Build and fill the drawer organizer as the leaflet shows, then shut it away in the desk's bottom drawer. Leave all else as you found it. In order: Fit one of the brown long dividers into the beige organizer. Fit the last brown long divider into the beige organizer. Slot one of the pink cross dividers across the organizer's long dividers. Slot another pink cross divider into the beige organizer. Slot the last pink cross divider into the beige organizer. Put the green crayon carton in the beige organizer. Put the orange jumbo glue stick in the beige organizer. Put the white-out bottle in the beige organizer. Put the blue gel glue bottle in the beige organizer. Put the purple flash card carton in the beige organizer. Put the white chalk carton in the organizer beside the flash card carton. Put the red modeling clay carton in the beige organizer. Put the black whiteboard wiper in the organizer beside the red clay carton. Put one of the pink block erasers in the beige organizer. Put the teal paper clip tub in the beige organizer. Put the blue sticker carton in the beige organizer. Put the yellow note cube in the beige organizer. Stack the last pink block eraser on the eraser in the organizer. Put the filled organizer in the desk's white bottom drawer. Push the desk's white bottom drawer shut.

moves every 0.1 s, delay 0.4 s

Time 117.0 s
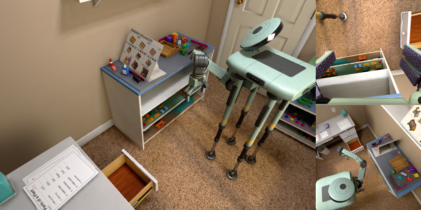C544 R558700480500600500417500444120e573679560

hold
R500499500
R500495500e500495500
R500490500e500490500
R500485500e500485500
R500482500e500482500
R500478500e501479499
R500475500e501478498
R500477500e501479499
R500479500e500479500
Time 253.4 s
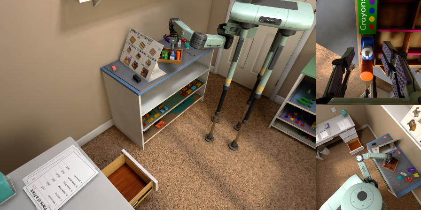C544 R534705637500600500517500598064e566641553

R499479550500515500500
R499493551500514500500
R499504552501513500500
R499515554501513500500
R499524556500513501500e479516551
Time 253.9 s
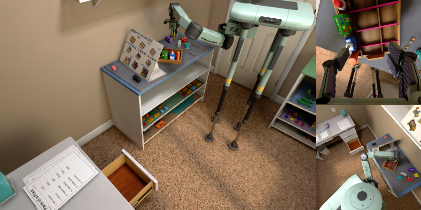C544 R533684660500600499542500591076e556633573

R499530558500512501500
R498531558501512501500
R498531557501513500500
R499531558501514500500
R499531557501514501500
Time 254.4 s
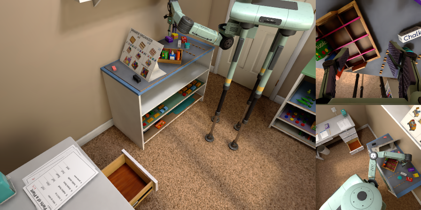C544 R533690686501600499561501579076e546638601

R499530556501514501500
R499529552501513501500
R498526547502512501500
R498519534502509501500
R499511520501506501500
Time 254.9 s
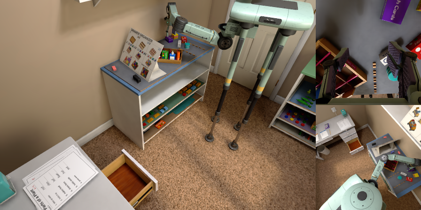C544 R533708720501600499580500560076e544649631

R499506509
hold
R499501500
hold
R500501500
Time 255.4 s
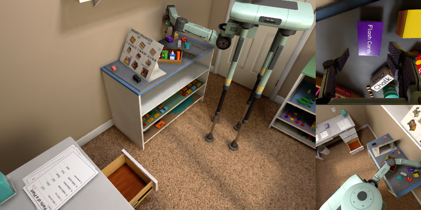C544 R533716736500600499588500548076e548656647

R500509500
R500517500
R500516501
R500511500
R500505500
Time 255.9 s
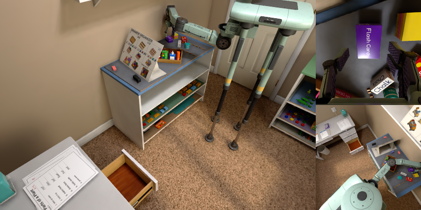C544 R533719736500600500588500548076e548656647

hold
hold
R500500500500500500466
hold
hold
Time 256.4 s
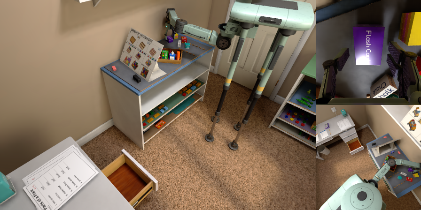C544 R533723736500600500588500548076e548659647

hold
hold
hold
hold
hold
